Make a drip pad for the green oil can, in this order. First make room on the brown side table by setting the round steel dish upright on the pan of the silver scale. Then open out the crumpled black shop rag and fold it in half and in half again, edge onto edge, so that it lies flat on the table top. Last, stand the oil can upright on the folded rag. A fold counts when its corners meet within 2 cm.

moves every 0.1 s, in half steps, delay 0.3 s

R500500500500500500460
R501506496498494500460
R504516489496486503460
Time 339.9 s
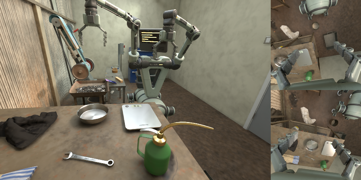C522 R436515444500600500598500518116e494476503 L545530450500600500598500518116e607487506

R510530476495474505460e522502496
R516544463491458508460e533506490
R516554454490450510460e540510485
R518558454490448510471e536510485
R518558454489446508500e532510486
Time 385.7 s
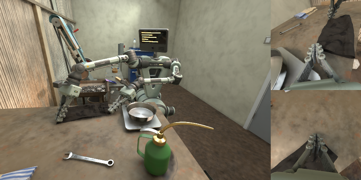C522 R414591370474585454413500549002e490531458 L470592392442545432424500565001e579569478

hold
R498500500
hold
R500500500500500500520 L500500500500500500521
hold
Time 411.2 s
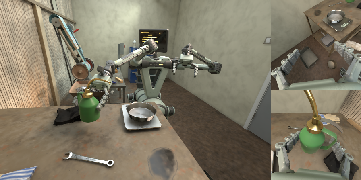C522 R448569362473548416405500530101e523513470 L580553443477564427405500530116e669551506

R412510554500510502500e466500490
R429522545500508500500e469512485
R447534534500506500500e475520484
R469532520e483520487
R482524513e490516490
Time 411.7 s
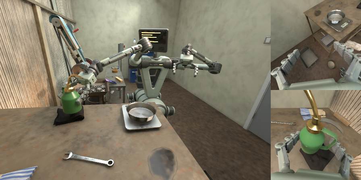C522 R423571378466548419408500539101e514512468 L580553443477564427405500530116e669550506

R493512505e495508495
R498502502
hold
hold
hold
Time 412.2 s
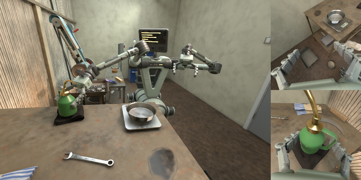C522 R416578382465548420408500540101e509516464 L580553443477564427405500530116e668550506

R500498500
R500502500
R500508502
R500512502
R500514500
R500514500
R500514500
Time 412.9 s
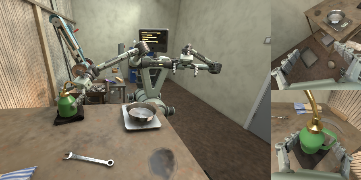C522 R416580382465548420408500540101e509517464 L580553443477564427405500530116e669551506

R500512502500500500515
hold
hold
hold
hold
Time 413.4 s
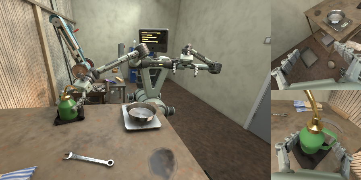C522 R416584382464548420408500540101e510520463 L580553443477564427405500530116e669551506

hold
hold
hold
hold
R500500500500500500460
